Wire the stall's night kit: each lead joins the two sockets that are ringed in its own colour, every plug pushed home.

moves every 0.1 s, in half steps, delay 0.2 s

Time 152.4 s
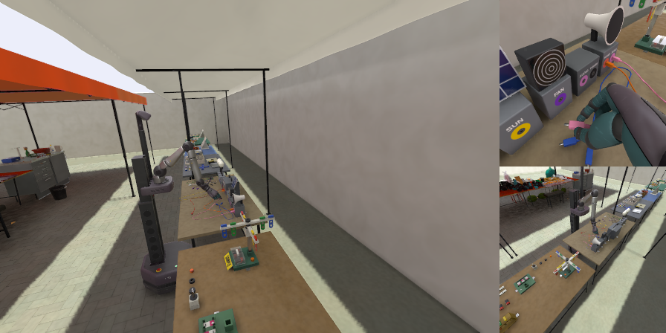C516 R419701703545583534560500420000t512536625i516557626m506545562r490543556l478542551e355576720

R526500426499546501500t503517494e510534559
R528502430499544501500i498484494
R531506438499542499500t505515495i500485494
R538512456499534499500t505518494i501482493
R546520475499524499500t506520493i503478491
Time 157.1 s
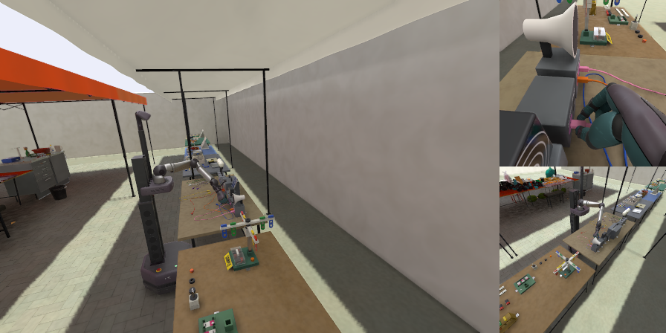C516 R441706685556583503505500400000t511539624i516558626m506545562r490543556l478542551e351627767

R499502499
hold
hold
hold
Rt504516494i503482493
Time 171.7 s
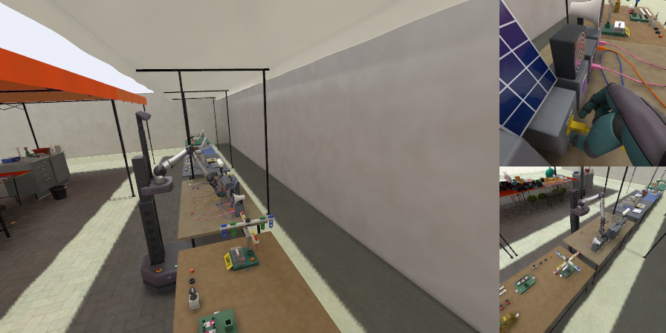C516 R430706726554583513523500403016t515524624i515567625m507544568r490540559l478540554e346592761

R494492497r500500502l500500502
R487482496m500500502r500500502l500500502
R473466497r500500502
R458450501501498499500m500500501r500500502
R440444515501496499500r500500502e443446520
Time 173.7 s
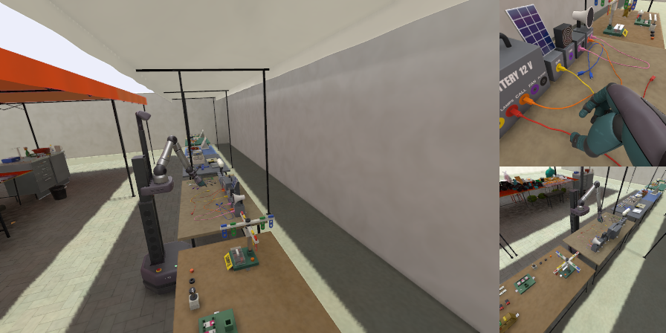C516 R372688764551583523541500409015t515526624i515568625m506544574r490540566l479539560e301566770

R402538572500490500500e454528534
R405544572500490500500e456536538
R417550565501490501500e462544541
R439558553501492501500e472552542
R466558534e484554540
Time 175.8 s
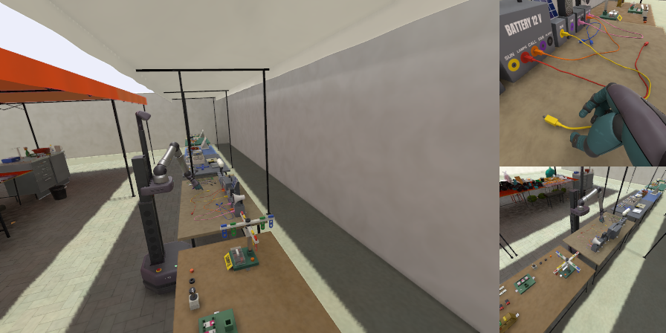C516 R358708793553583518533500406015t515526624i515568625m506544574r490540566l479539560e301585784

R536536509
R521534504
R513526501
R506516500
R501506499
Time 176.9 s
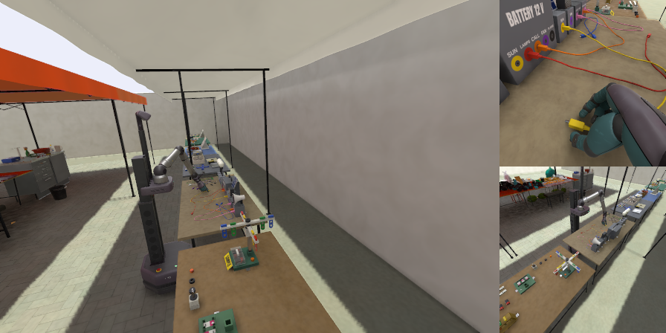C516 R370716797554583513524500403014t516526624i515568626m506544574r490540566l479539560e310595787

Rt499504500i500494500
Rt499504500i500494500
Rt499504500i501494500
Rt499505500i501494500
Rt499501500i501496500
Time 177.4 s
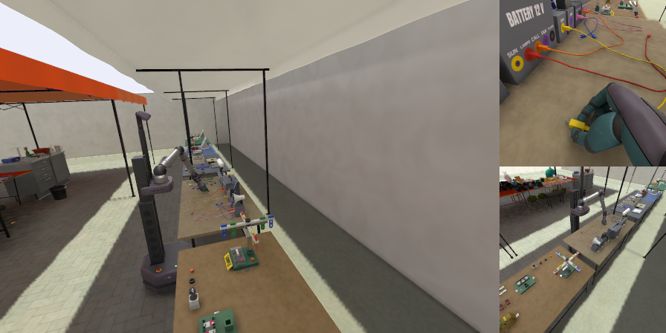C516 R370716797554583513524500403005t516532624i516559626m506544574r490540566l479539560e310595787

Rt500511496i502488495m500500499r500500499l500500499
Rt501521492i504478490m500500497r500500497l500500497
Rt502529487i505473485l501500497
Rm500500497r500500497
Rt502529488i505473487m500500497r500500497l501501498
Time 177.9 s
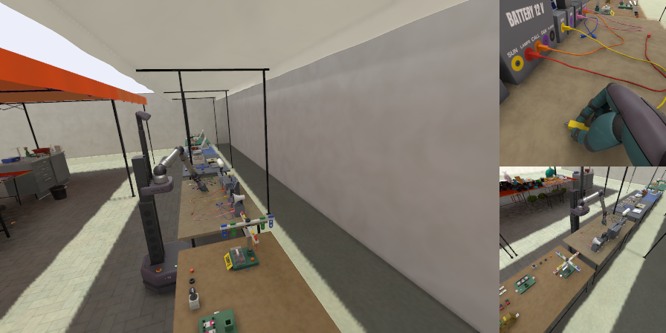C516 R370716797554583513524500403001t516533624i516555626m506544573r490540565l478539559e310595787

R497492497t501520492i504480491m500500497l501500498
R494476497t500512496i502487495m500500497r500500497l500500498
R491452495t500513496m500500497r500500497l500500498
R490428493m500500497l500500498
R508422486500498500500m500500497r500501497l500501498e492438471
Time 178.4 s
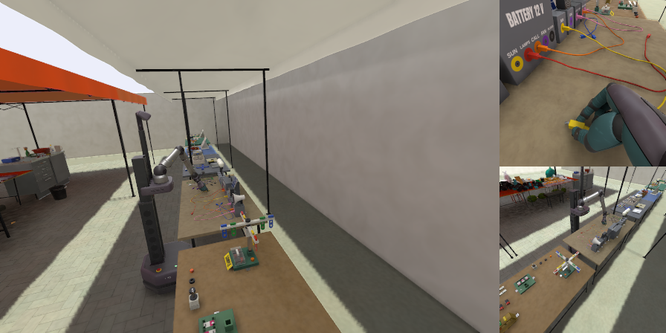C516 R370715796554583513524500403001t516534624i516555626m506544568r490540561l479540555e310595787

R544432473t501514496m500500497l500501498e509448467
R585454459500496500500e530470471
R610476453500494500500m500501498r499501499l500501499e549490474
R620492451500494500500e557506480
R619502455500494500500
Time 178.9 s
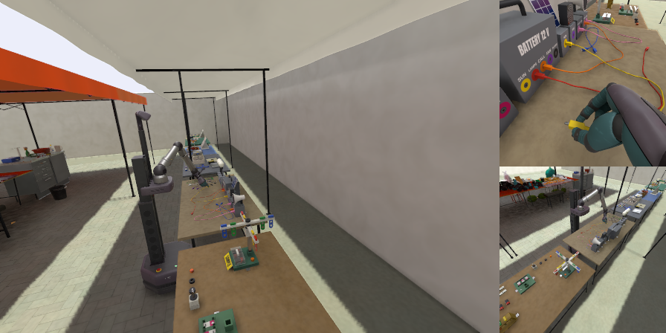C516 R375702793554583514525500403001t515533624i516555626m506544564r490541557l479541552e311583781

R608510464r500502499
R591518482501496499500t502517494i503484494
R572524496t502520493i503481492
R554522504t502514495i502487495
R534516505t502513496
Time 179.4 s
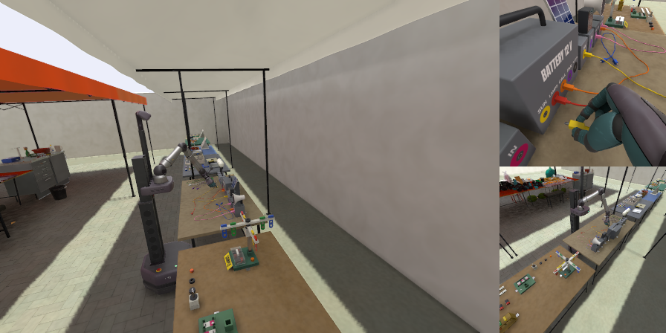C516 R400703785553583516529500404002t515534624i517555626m506545563r490543556l478542551e323587777

hold
hold
hold
hold
R501500499500504500500
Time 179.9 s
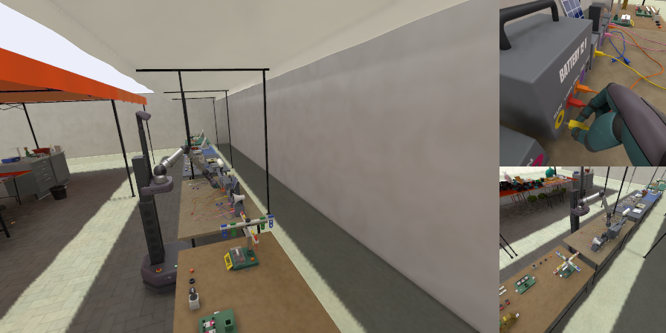C516 R407706786553583516530500404002t516534624i516556626m506545563r490543556l478542551e328592777

R504500498500510500500
R506500500500514500500
R506502500500514500500
R507500501
R508498500
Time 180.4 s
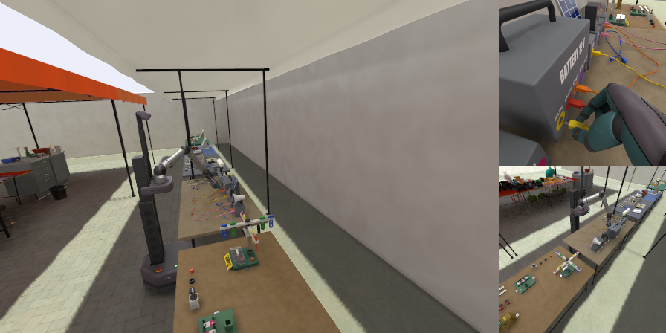C516 R408706786554583513524500403002t516534624i516556626m506545563r490543556l478542551e329593777

R510498501
R510498501
R509498503
R509498503
R510498504t504516495i503484494
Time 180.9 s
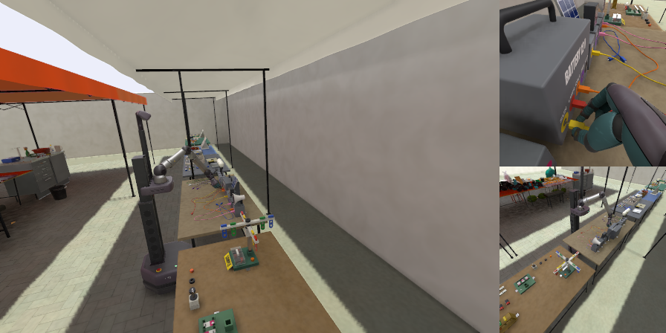C516 R410706787555583512521500402002t516534624i516556626m506545563r490543556l478542551e331595776

R511498505t504519493i503481492
Rt505521492i503478490
R510498504t505523491i504475489
Rt507525490i506472487
Rt507526489i505471485
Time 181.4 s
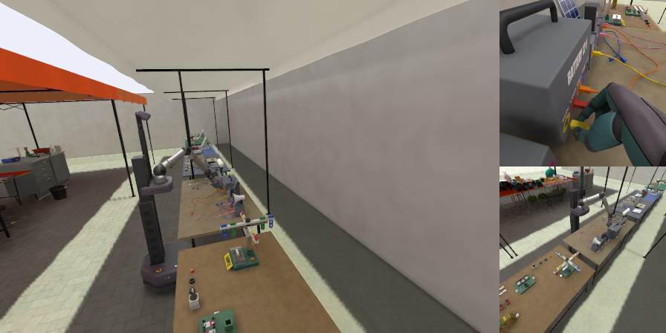C516 R411706787554583511521499402000t514535624i517557626m506545563r490543556l478542551e332595776

hold
hold
R509498503t505528487i506471485e499506504
R511496505t505529487i506470485e500506503
R513496507i506470484e503508503
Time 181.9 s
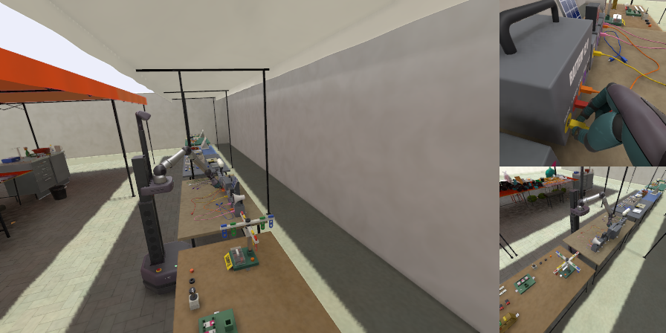C516 R411706787555583511521499402001t516535624i516556626m506545563r490543556l478542551e332595776

R514498508t506529487e506510500
R516498509e506510500
R519498509
hold
Rt504527487i507468483
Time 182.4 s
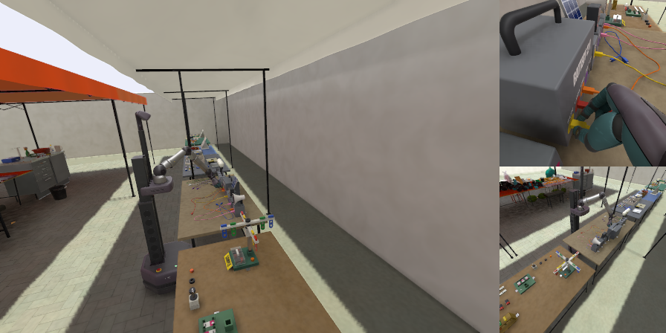C516 R412706788554583511521499402000t515537623i516557626m506545563r490543556l478542551e332596776

hold
hold
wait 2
R504502498
R497502492
R494502492
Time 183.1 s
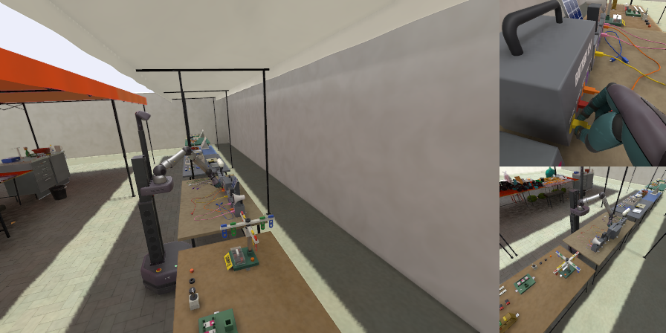C516 R413706788554583511521499402000t513538623i516558626m506545563r490543556l478542551e333597776

hold
hold
hold
Rt502522491i504476489
Rt501508498i502492497
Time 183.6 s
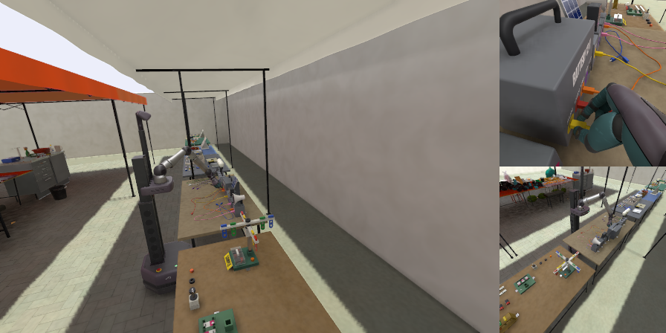C516 R412706788555583512521500402000t514536623i516557626m506545563r490543556l478542551e332596776

Rt500499500i500501500
Rt500497500i499503500
Rt500495500i499505500
Rt500490500i498511499m500498503r500498504l500499501
Rt500490500i498509499m500499504r500499503l501498505
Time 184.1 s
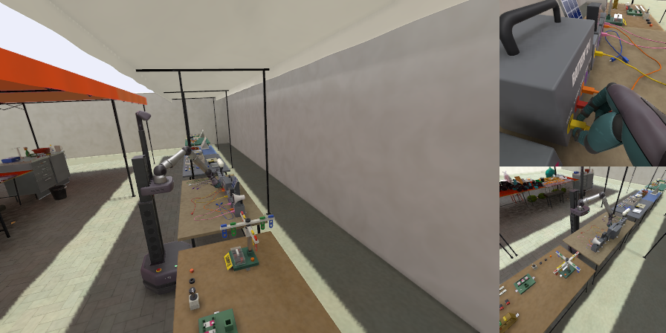C516 R412706788555583512522500402004t515533624i516559626m506545563r490543556l478542551e332596776

Rt500496501i499505500m500499507r500498507l500499504
R497496497i500501500r500499504l500499503
R491486495r500500504l500500502
R483472492m500500502r500500502
R468458481499504499500m500500502r500500502l501500502
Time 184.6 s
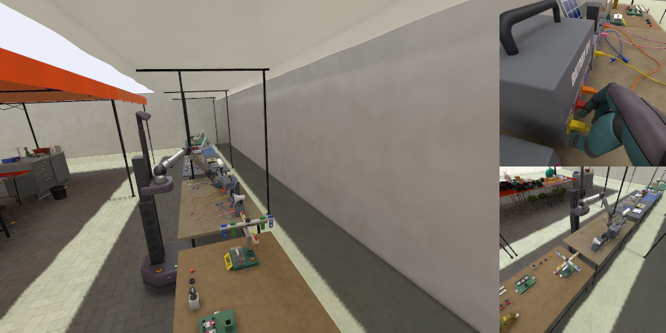C516 R412706787555583512522500402016t515525624i515569626m506543570r490541562l478540556e332596776

R455450463497506497500m500500502r500500502
R444456437494512492500m500500502r500500502l500500502e459454500
R439466413491518489500m500500502r500499501e455462504
R436480396488522486500m500500502r500499501
R439486387490524485500l501499501
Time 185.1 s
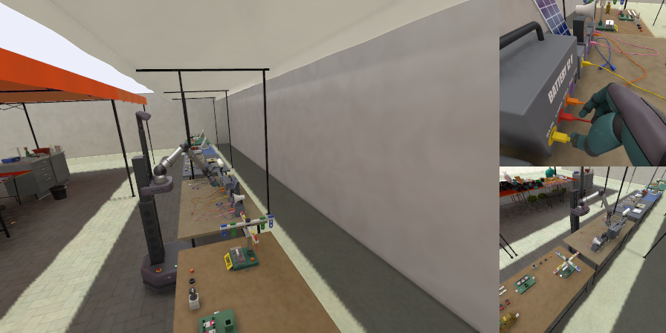C516 R404698780557582508517497402015t515526625i515568625m506543572r490541565l478540558e327587775

R441490381491522486500
R445490380493520487500
R452488375498520490500e480486501
R458490373504518490500
R462490371510516493500
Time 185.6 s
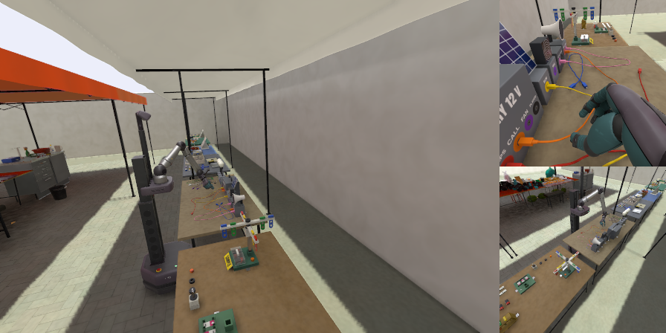C516 R392695756565575493501490401015t515526625i515568625m507543574r490540566l479539560e319582776

R466490369513514493500
R472490366518512492500
R476490365521510492500e496498502
R478492372524510495500e492512514
R481492380524508495500e485538533
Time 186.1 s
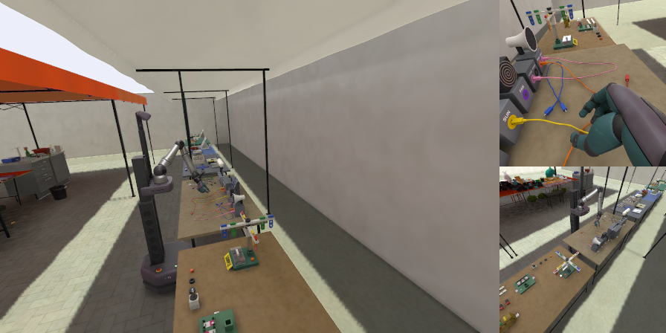C516 R386693728569572492490499400015t515526625i515568625m507543574r490540566l479539560e317579775

R481492383524514495500e506538522
R477494382523522496500e553502473
R473498386520530499500e582470434
R473502398517536499500e572478441
R475502416511538500500e543502472
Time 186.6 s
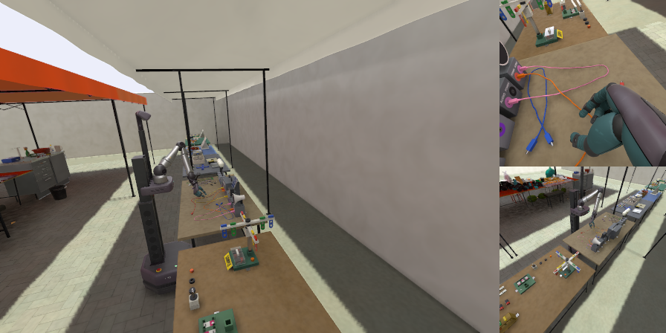C516 R382691703571570497480516403015t515526625i515568625m507543574r490540566l479539560e318583777

R478502441506534500500e526506486
R485504461504530501500e529490469
R485506469503530503500e536468441
R484506471502534504500
R479506472499540507500
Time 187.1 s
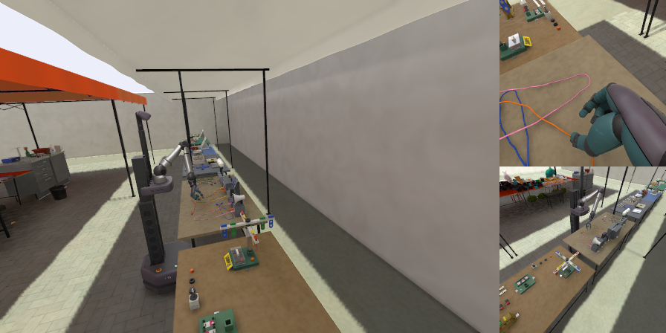C516 R378692688569571485457523412015t515526625i515568625m507543574r490540566l479539560e329580768

R480508478497544509500
R481508482499546510500
R481508488499544510500
R481508491500544511500
R481510493500544511500
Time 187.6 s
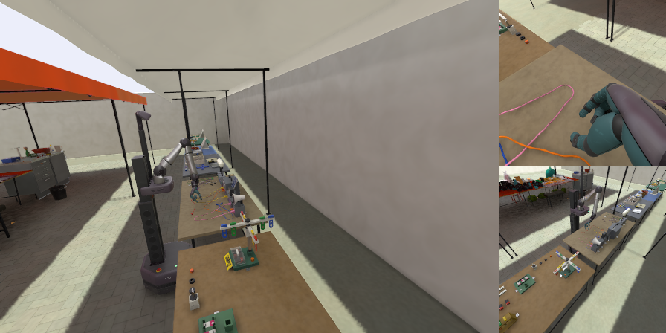C516 R374694682558574465432519429015t515526625i515568625m507543574r490540566l479539560e339572749

R484510493500544511500
R484510493500544511500
R484510493502544513500
R484508493503546511500e535514437
R486508495503546511500e536514424
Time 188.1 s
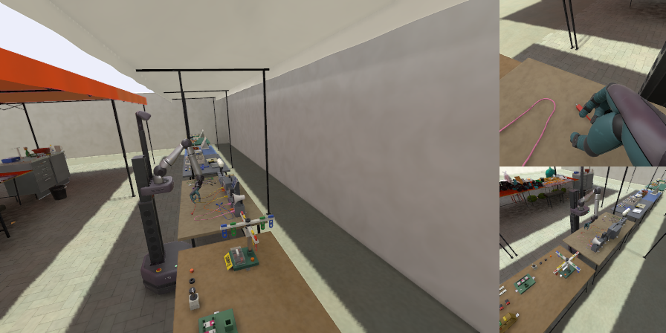C516 R370696680537577449412512455015t515526625i515568625m507543574r490540566l479539560e346572737

R486510495503544511500e534516417
R484510493503544511500e531520417
R486510492506544511500e529522417
R486514489506542508500e526526417
R488528486506536508500e527534421
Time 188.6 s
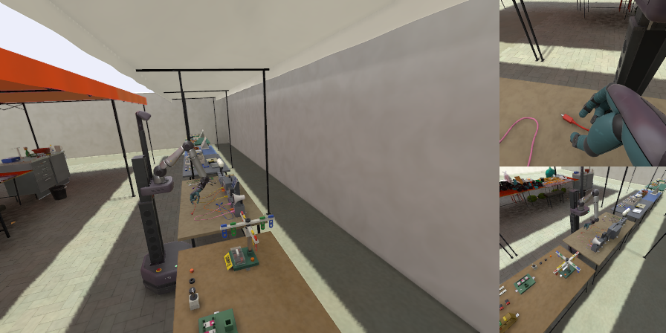C516 R366698679512581442401505487015t515526625i515568625m507543574r490540566l479539560e354575722

R490540485503528506500e529544426
R491546486e526544437
R494542489501508501500e521538448
R497528492e512524470
Re505512486
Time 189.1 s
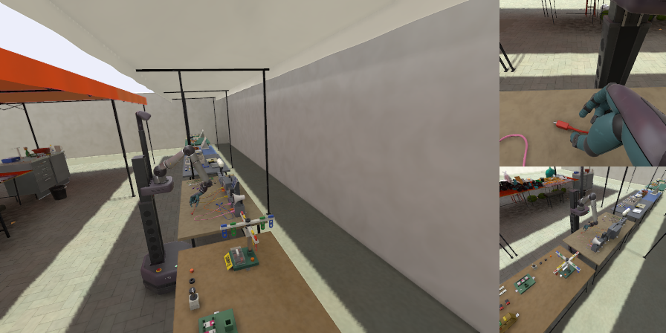C516 R363705677495582444400500509015t515526625i515568625m507543574r490540566l479539560e360583706

hold
hold
R499500499
R494506492e501504487
R490512482e502508474
R485520472e502514460
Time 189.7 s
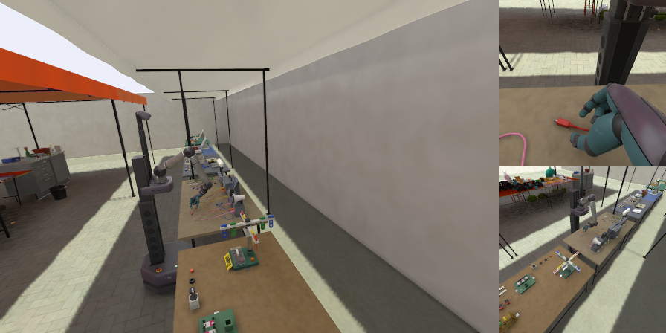C516 R363708676495583444400500509015t515526625i515568625m507543574r490540566l479539560e361586702

R483526465
R485530466
R489530473501502499500
R494526483
R495520490
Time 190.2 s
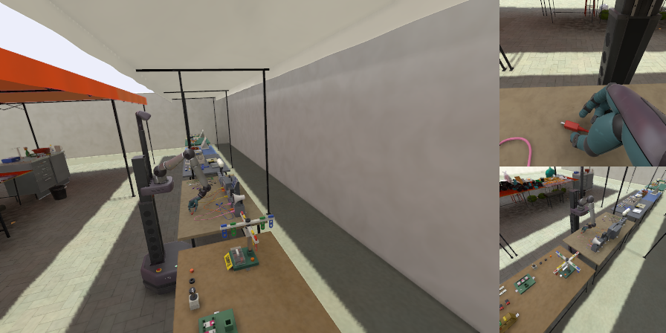C516 R360713670494583444400500509015t515526625i515568625m507543574r490540566l479539560e362589696

R497512494
hold
hold
Rt500505500i500495500
hold
Rt499505500i500495500
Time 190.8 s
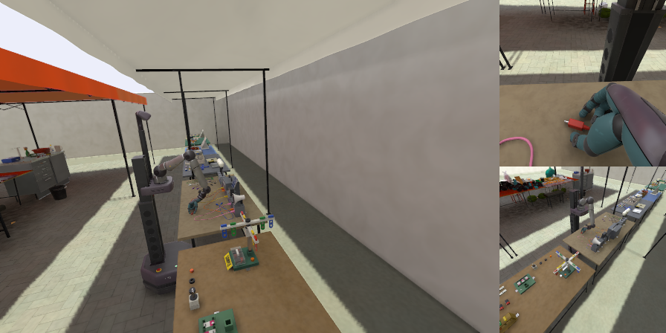C516 R360716668495583445401500510015t515526625i515568625m507543574r490540566l479539560e363592694

Rt499505500i500495500
Rt499505500i500495500
Rt499506500i501494500
Rt499506500i501494500
Rt499506499i501494500
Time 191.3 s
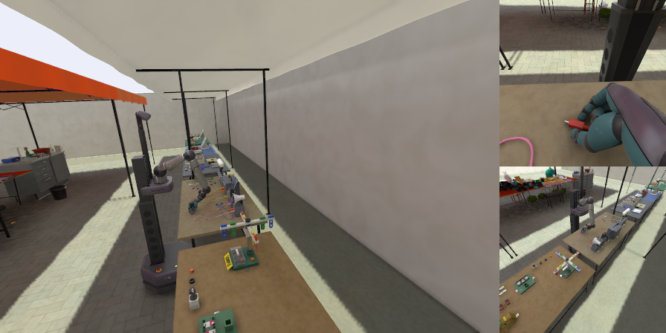C516 R360716668495583445401500510005t516532625i515561626m507543574r490540566l479539560e363592694

Rt499507498i501494498
Rt500518493i503484493m500500498r500500497l500501498
Rt502527488i505475487m500500497l501500497
Rt502529487i505473486m500500497r500500497l501500497
Rt501525490i504475489m500500497r500500497l501500497
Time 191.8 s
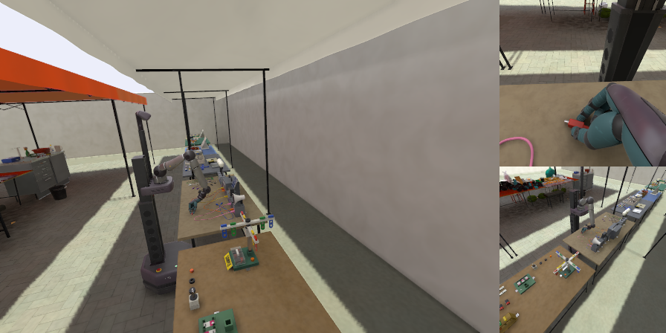C516 R360716668495583445401500510000t517535625i516558626m506543574r490540566l479539559e363592694

Rt501522491i504478491m500500497r500500497
R499498501t500519493i503482493m500500497r500500497l500500498
R500484503t500517494i502483493m500500497r500500497l500500498
R499466507t500515495i502485494m500500497l500500498
R499440513500498500500t500513496i502487495m500500497r500501497l500501498
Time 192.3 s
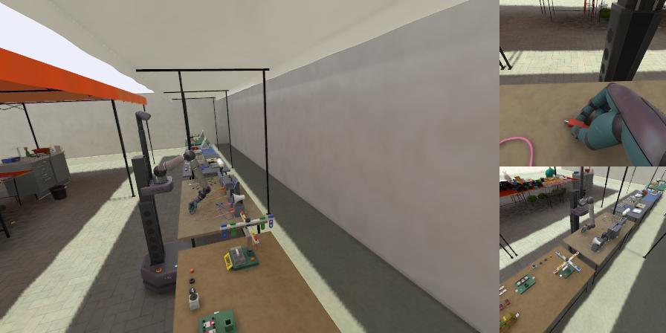C516 R360716668495583445401500510000t517536625i516557626m507543569r490540561l479539555e363592694

R502422524500494500500m500500497l500501498
R509424552500484500500t501514495
R514436582500472500500m500501498r499501499l500501499
R520462604499460501500
R522480614497454500500
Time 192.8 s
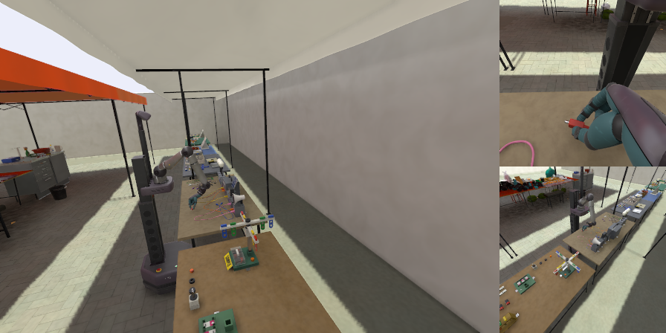C516 R361705672497583445400500507000t516535625i516557626m507544564r491541557l479540552e358582697

R525494617499452499500r500502499l500501499
R525496617500452500500
R525494617500452500500
R523492615500452500500
R525486614500452500500
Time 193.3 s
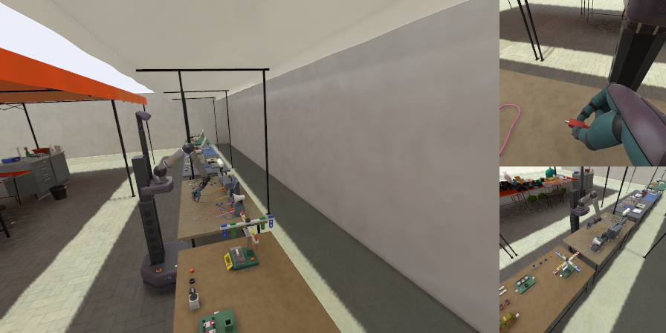C516 R367700696515583446403500475000t516536624i516558626m507545563r490543556l478542551e357578714

R525482614501452499500
R525476614500452500500
R525472614500450500500
R526466612500452500500
R526464612501452499500
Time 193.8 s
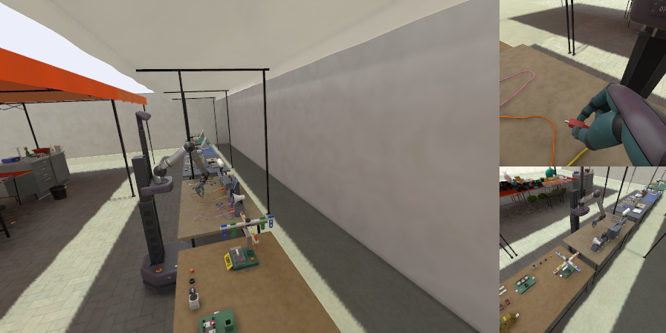C516 R373697721532583454418500442000t516536624i516558626m507545563r490543556l478542550e354578729

R527468611501452499500
R527472611500450500500
R527480611500450500500
R527488611500452500500
R527498611501452499500
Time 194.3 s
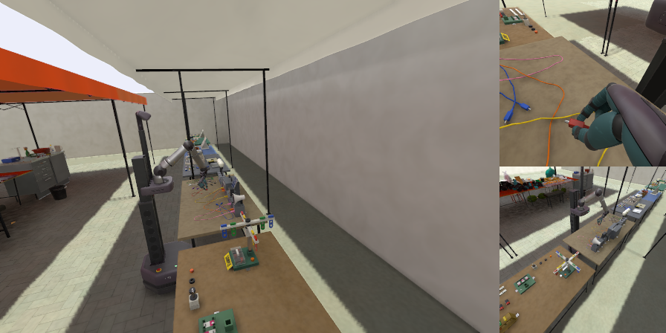C516 R379690746546583469444500417000t516536624i516558626m507545563r490543556l478542550e349577741

R527508611501452499500
R527518611501450499500t502515495i503485494
R529526609500450500500t502513496i503486495
R529534609499450499500t502516495i503484494
R529538609501452499500t502519493i503481492
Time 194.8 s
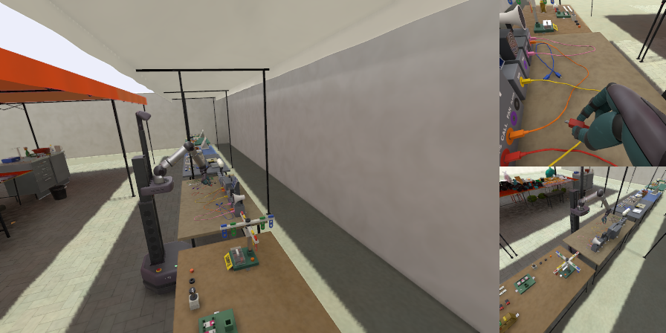C516 R385690771554583487477500403000t516536624i516558626m507545563r490543556l478542550e346582752

R531542607501454499500t502522492i503478491
R534542598501458499500t502524490i503476489
R541542579501466499500t503527488i504473487
R544540558501476499500t503528487
R545532534
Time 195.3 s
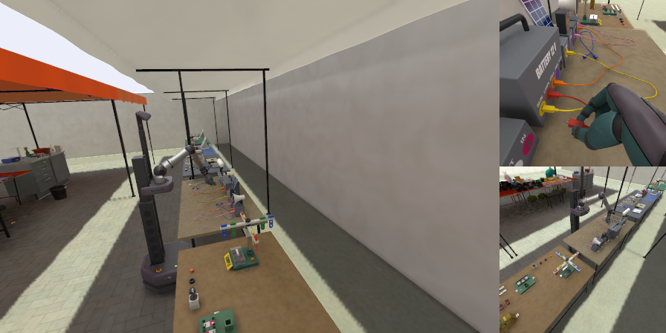C516 R392698796556583506511500401000t517536625i516557625m507545563r490543556l478542550e345592763

R536524517500494500500t503527488i506472486
R523514505t502520492i504479491m500501499
Rt501512496i502486495
hold
R499498499
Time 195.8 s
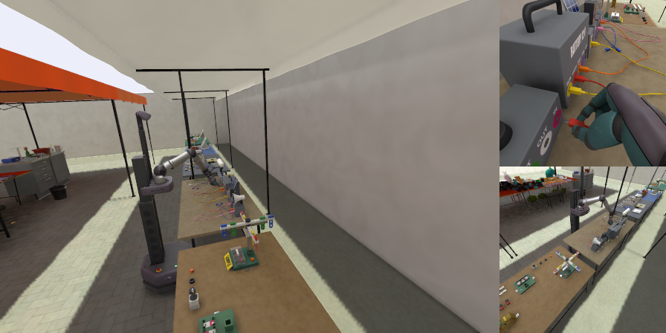C516 R400705805555583512522500402000t517536624i516557626m507545563r490543556l478542550e346601766

R499498499
hold
R503500497500498500500e496500504
R510502495500494500500
R515502495500492500500
R516500498
R514498500
